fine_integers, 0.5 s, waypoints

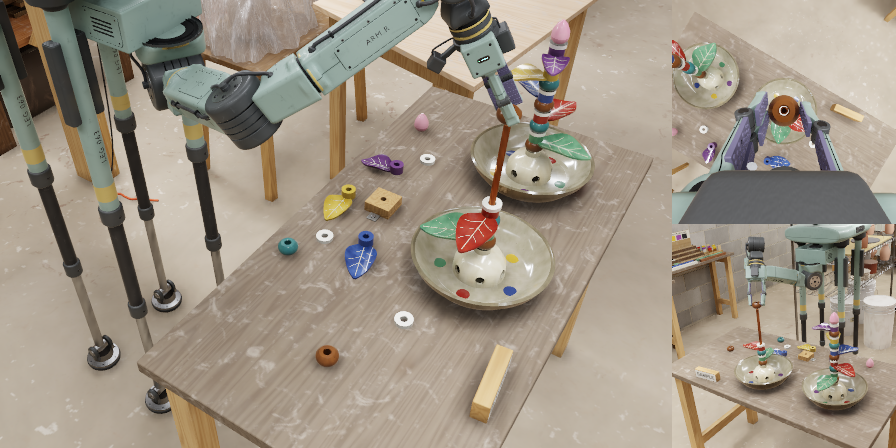R 861 115 387, 42 24 -87, 50 -87 0, 40. Base. Camera 1155 -851 998, -40 63 -67, 84 55 0
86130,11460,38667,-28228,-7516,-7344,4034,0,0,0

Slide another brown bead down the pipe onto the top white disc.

86223,11412,27413,-28217,-7523,-7335,3499,-15,-1,-1
